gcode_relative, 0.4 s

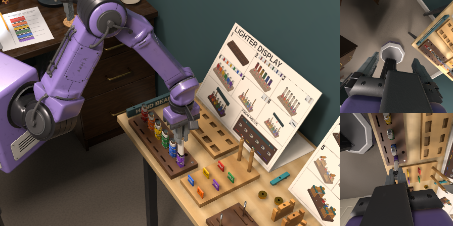R 377 -427 140, 0 0 -100, 90 -44 0, 12. L 491 17 324, 0 0 -100, 4 -100 0, 94. Base. Camera -503 -968 1225, 60 40 -69, 55 -84 0

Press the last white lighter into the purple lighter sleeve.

T1 G91 G1 X-0.4 Y0.6 Z-20.8 A0.0 B0.0 C0.0 S0.0
